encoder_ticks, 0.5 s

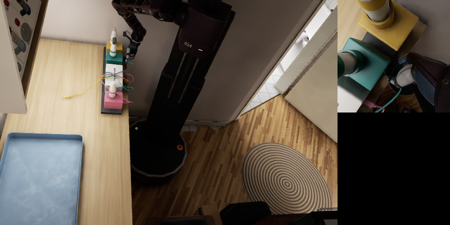R joints -38 63 -82 88 -69 -56 -52, -55 -363 51, 82 12 -57, -51 -30 -80, 5, tips 13 31 103, 21 49 105, 5 49 104, -9 36 47, -18 35 42. Torso joints 919. Base. Camera 1213 37 1290, -64 -2 -77, -32 92 24
1621,2765,1115,3046,1263,1414,1451,5,13,31,103,21,49,105,5,49,104,-9,36,47,-18,35,42,919,0,0,2048

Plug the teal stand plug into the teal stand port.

1624,2774,1118,3045,1261,1419,1458,0,18,54,92,18,36,100,4,37,99,-9,37,47,-18,35,42,919,0,0,2048
